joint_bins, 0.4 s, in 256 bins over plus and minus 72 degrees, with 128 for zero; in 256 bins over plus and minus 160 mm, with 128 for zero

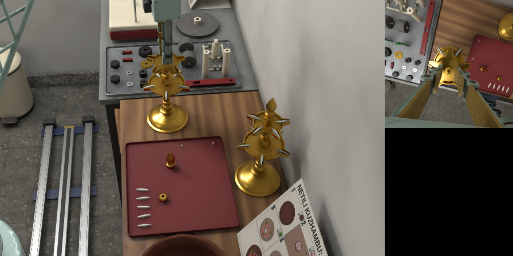R joints 40 38 92 0 49 43, 665 -528 303, 0 0 -100, -99 -13 0, 36. Torso joints 220. Camera -563 -461 1283, 67 -9 -74, -11 -99 2

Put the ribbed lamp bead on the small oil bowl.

129 122 128 128 135 127 52 128
